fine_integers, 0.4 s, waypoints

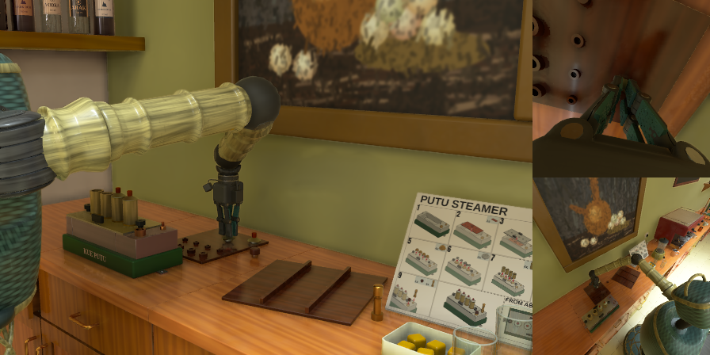R 842 98 46, -1 0 -100, 100 2 -1, 9. Base. Camera -324 -1175 536, 71 68 -19, 69 -72 1
84242,9793,4613,-21920,-22394,26,870,0,0,0

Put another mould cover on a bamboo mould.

81077,12054,9259,-21923,-22395,96,665,-11,3,4
